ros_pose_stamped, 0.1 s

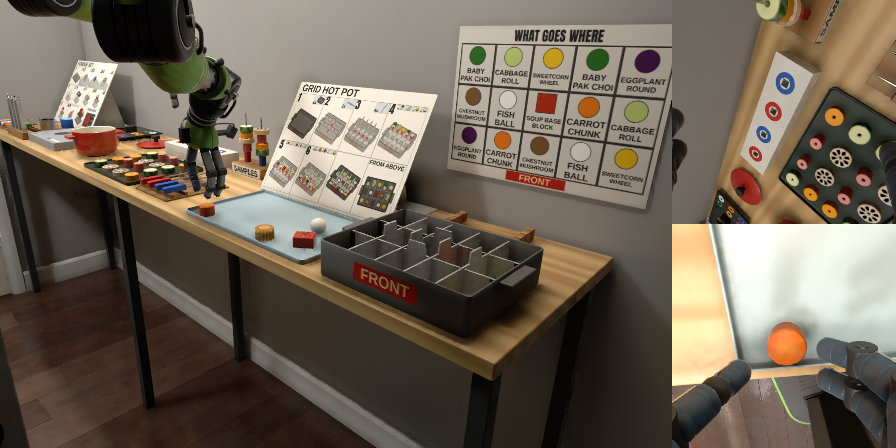R 460 37 66, 0 0 -100, -27 -96 0, 44, tips 0 -31 146, 12 30 147, -12 29 147. L 705 294 252, 53 10 -84, -84 -5 -54, 126, tips 0 75 145, 12 -74 147, -12 -74 147. Base. Camera -323 -709 369, 83 44 -35, 48 -88 1
right_pose: {position: {x: 0.4595, y: 0.0366, z: 0.0659}, orientation: {x: 0.991, y: -0.135, z: -0.002, w: 0.000}}
right_gripper: {position: 0.0439}
right_thumb: {thumb_x: 0.0000, thumb_y: -0.0312, thumb_z: 0.1459}
right_index: {index_x: 0.0115, index_y: 0.0301, index_z: 0.1468}
right_middle: {middle_x: -0.0115, middle_y: 0.0294, middle_z: 0.1470}
left_pose: {position: {x: 0.7054, y: 0.2938, z: 0.2521}, orientation: {x: -0.703, y: 0.653, z: -0.169, w: 0.226}}
left_gripper: {position: 0.1261}
left_thumb: {thumb_x: 0.0000, thumb_y: 0.0752, thumb_z: 0.1454}
left_index: {index_x: 0.0115, index_y: -0.0741, index_z: 0.1465}
left_middle: {middle_x: -0.0115, middle_y: -0.0741, middle_z: 0.1465}
base: {forward: 0.0000, left: 0.0000, turn_left: 0.000}

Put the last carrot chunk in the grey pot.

right_pose: {position: {x: 0.4604, y: 0.0341, z: 0.0462}, orientation: {x: 0.991, y: -0.131, z: 0.002, w: 0.000}}
right_thumb: {thumb_x: 0.0000, thumb_y: -0.0313, thumb_z: 0.1458}
right_index: {index_x: 0.0115, index_y: 0.0302, index_z: 0.1467}
right_middle: {middle_x: -0.0115, middle_y: 0.0295, middle_z: 0.1469}
left_pose: {position: {x: 0.7056, y: 0.2940, z: 0.2518}, orientation: {x: -0.703, y: 0.653, z: -0.168, w: 0.227}}
base: {forward: 0.0000, left: -0.0001, turn_left: 0.000}
